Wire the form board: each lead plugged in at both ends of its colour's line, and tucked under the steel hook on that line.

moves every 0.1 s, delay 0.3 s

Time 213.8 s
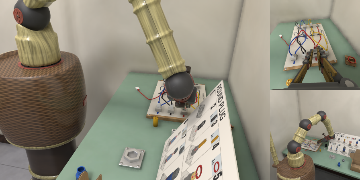C526 R549609447526561574594500466015e479481427

hold
hold
hold
hold
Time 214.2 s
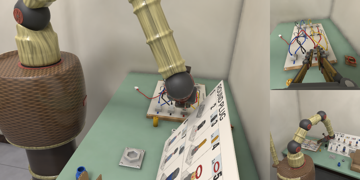C526 R549609447526561574594500466015e479481427

R500504500
R500509499
R499511500
R500508501500501499500
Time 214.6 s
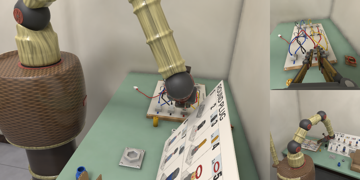C526 R549609447526561574594500466015e479481427

R499505502
R499502502
R500501502499500500500
R500501502
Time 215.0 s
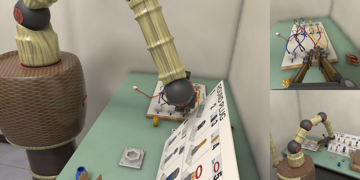C526 R549614447527561575594500466015e481484426

R500501502
hold
R499500501
R499500502
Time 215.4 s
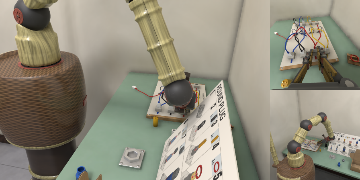C526 R550615448527561574594500466015e481485426

hold
hold
R500500501
R501501501
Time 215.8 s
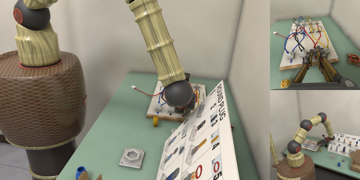C526 R550616448527561574594500466015e481486426

R501501501500501502500
R501501501501503503500
R500501502501503503500
R499501502500503502500
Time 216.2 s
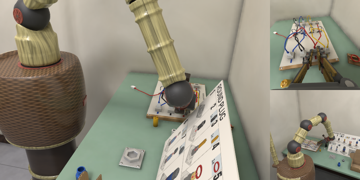C526 R550616448527561575594500466015e481486426

R497501502
R496501503499500499500
R496502503498497496500
R497501503497495494500
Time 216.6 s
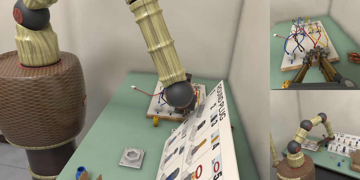C526 R550616448527561575593504463015e482486426

R498501503498495495500
R499502502
R500503502500499501500
R501503502500502503500
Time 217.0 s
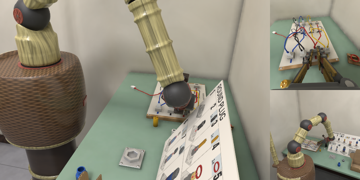C526 R549616448528561574594497466015e481486426

hold
hold
R500503503497501501500
R499504502494501502500
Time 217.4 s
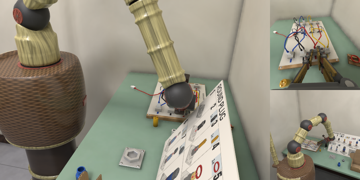C526 R550616448527561575594499467015e482487426

R499506502492500502500
R499507501491500502500
R499508501490500503500
R499509502489501503500
